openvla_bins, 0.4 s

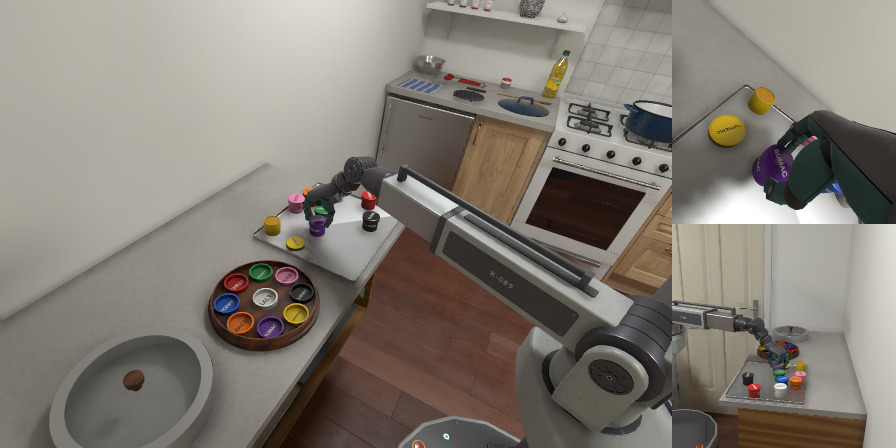R -55 -15 1099, -9 80 60, -84 -38 39, 47, tips 15 14 122, 24 76 123, 6 77 123, -8 29 65, -17 31 56. Camera 1565, 9 -80 -60

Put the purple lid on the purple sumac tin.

128 128 128 128 128 128 147 127 103 133 129 143 129 128 143 131 128 128 128 128 128 128
